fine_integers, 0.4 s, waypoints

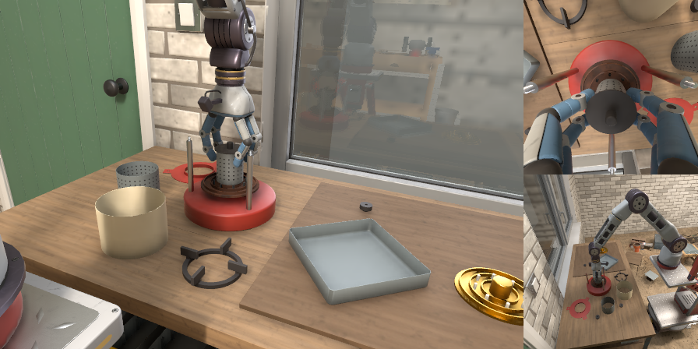R 786 2 131, 1 0 -100, 14 99 0, 44, tips 19 -30 146, 18 30 146, -18 30 146, -18 -29 146. Camera 119 -330 402, 86 33 -39, 38 -93 4
78570,197,13147,2130,31276,6,4374,1863,-2960,14619,1842,3014,14639,-1843,2987,14614,-1842,-2939,14612

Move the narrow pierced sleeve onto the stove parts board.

78687,-213,24765,2130,31270,7,2893,1822,-1829,14302,1842,1311,14187,-1842,1404,14198,-1842,-1337,14196
